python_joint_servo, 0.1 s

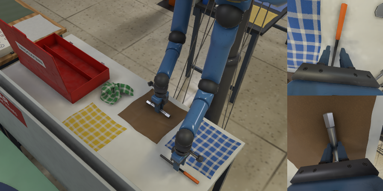R joints -55 11 77 0 -88 -66, 319 130 18, 0 0 -100, -86 -52 0, 20. L joints 48 6 86 0 -92 -107, 345 506 32, 0 0 -100, 86 51 0, 33. Torso joints 817. Base. Camera 756 1179 1305, -21 -66 -72, -96 28 3
right.servo_j([-0.965, 0.187, 1.342, 0.000, -1.529, -1.147])
right.gripper.move(0.020)
left.servo_j([0.830, 0.104, 1.496, -0.002, -1.600, -1.862])
left.gripper.move(0.033)
torso.move(0.817)
base.move(0.000, 0.000, 0.000)

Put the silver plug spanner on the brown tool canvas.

right.servo_j([-0.965, 0.187, 1.344, 0.000, -1.530, -1.147])
right.gripper.move(0.036)
